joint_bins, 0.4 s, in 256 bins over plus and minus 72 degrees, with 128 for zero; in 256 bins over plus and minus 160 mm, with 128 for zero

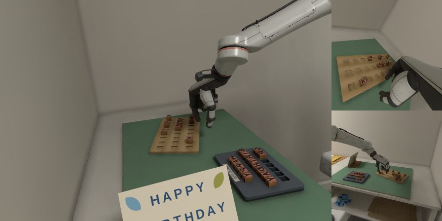R joints 21 7 108 -59 61 65, 540 -301 85, -2 -2 -100, 19 -98 2, 26, tips 21 34 176, 21 100 178, 9 61 105, -14 57 94, -30 55 85. Torso joints 410. Base. Camera 890 456 431, -25 -91 -34, -95 30 -9

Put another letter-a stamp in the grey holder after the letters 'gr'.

146 130 126 165 90 73 47 128 128 128 128 128 128 128 128 128 128 128 128 128 128 128 128 128 128 128
